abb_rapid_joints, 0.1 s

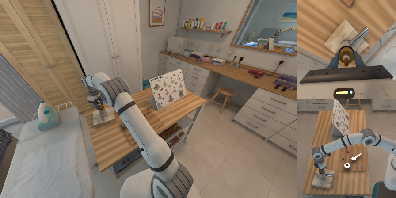R joints -24 47 63 0 69 -28, 679 282 140, 1 0 -100, -79 61 0, 45. Torso joints 501. Base. Camera 4 121 683, 72 -27 -64, -35 -94 0
MoveAbsJ [-24.5,47.0,63.4,0.0,69.3,-27.7], vmax, fine, tool0;
g_MoveTo 44.6;
Set_torso [501.3];
Set_base [0.0,0.0,0.0];

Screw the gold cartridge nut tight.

MoveAbsJ [-24.5,47.2,63.1,-0.4,69.9,2.4], vmax, fine, tool0;
g_MoveTo 37.9;
Set_base [-0.1,0.0,0.0];
